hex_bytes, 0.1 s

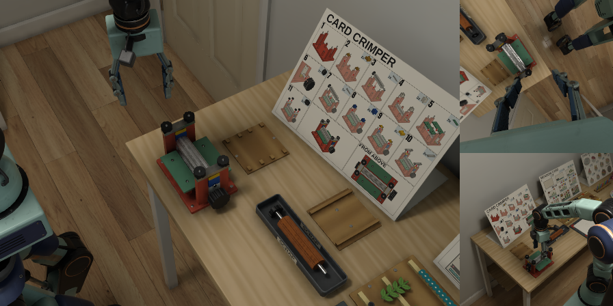R -170 843 827, 1 100 1, -97 1 -22, 80. Base. Camera 1104, 0 78 62, 100 -1 0

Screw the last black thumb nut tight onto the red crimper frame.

done
